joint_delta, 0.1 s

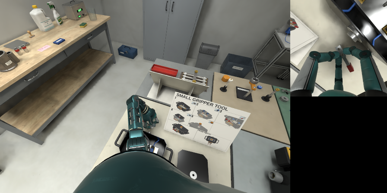R joints 4 24 69 -50 -110 -86, 450 -132 61, -17 -15 -97, 35 92 -20, 8, tips 0 -7 144, 19 11 150, -8 4 146. Torso joints 754. Base. Head -12 52. Camera 104 -16 842, 60 -13 -79, -21 -98 0

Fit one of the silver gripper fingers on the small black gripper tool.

R500500504499498497501t500511493i466480474m523486479 T526 B500500500 E499501
